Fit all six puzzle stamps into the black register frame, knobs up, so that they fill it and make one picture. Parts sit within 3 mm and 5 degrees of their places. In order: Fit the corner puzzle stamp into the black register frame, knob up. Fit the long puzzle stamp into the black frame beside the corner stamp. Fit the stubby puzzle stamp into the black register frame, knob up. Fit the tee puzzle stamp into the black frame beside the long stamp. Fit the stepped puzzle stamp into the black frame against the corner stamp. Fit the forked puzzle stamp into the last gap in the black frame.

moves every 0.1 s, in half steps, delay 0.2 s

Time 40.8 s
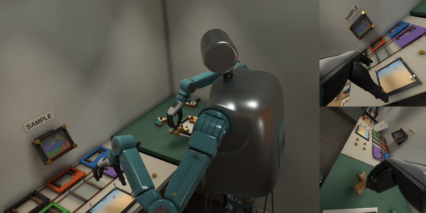C526 R504708612502600499416501446007t515535624i524557625m506557625e589650650 L433696491500600500590500457096t515512623i521394624m504394625e487683425

R537500611500438500500
R539500616500434500500
R538500610500436500500
R535500599500442500500
R527502575501454499500
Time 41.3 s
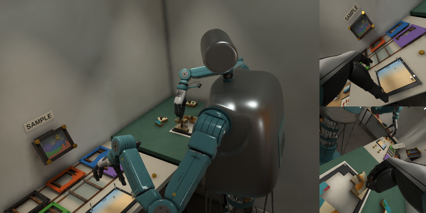C526 R513707642501600499456500410007t515535624i524557625m506557625e588650650 L433696491500600500590500457096t515512623i521394624m504394625e487683425

R516510544500472497500
R508520521503486497500
R503532508503494497500e487504499
R500536503
R500532500
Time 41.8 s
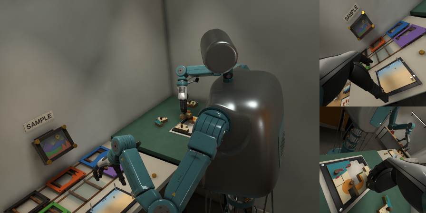C526 R517711654501600499478500402007t515535624i524557625m506557625e581652650 L433696491500600500590500457096t515512623i521394624m504394625e487683425

R501522499
R501510499
hold
hold
hold
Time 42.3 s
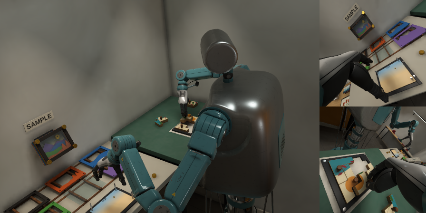C526 R517716654502600500478500402007t515535624i524557625m506557625e580654650 L433696491500600500590500457096t515512623i521394624m504394625e487683425

R500502500
R499506501
R497508500
R499510499
R500512500
R500512500
R500512500
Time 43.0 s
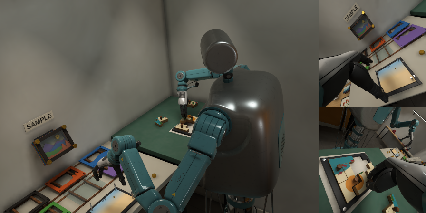C526 R517718654502600500478500402007t515535624i524557625m506557625e579655649 L433696491500600500590500457096t515512623i521394624m504394625e487683425

R500510500
R500510500
R500510503
R500508503
R500506503
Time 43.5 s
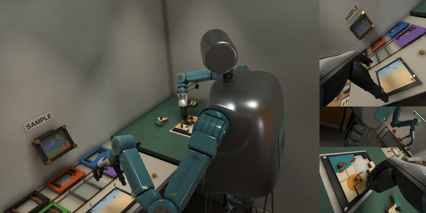C526 R517721654502600500478500402007t515535624i524557625m506557625e578656649 L433696491500600500590500457096t515512623i521394624m504394625e487683425

hold
R500502500500502500500
hold
hold
Rt501503499
